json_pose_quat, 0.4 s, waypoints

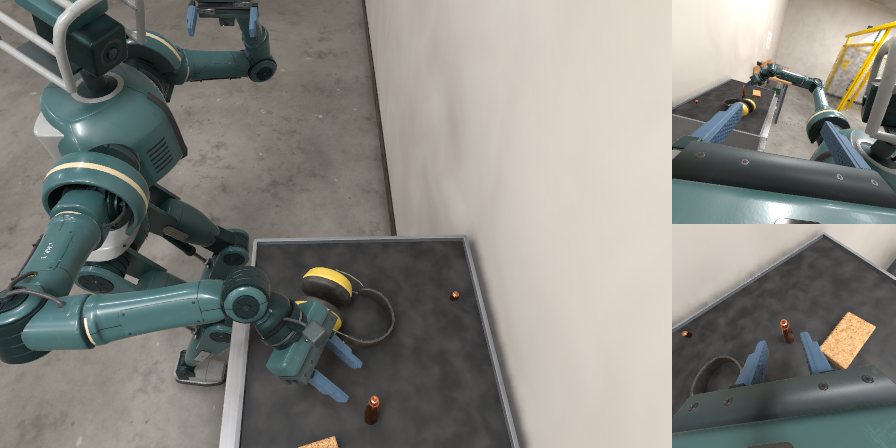R 508 -562 124, 64 -31 -70, -42 -91 2, 46. L 282 83 322, 3 -100 -7, -100 -4 5, 110. Camera 480 -829 838, 2 62 -78, 100 -3 1
{"right": {"position": [0.508, -0.562, 0.124], "rotation": [0.090, 0.901, -0.194, 0.377], "gripper": 0.046}, "left": {"position": [0.282, 0.083, 0.322], "rotation": [0.486, 0.538, -0.496, 0.479], "gripper": 0.110}}

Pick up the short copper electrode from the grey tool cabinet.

{"right": {"position": [0.514, -0.565, 0.119], "rotation": [0.090, 0.901, -0.194, 0.378]}, "left": {"position": [0.282, 0.084, 0.322]}}
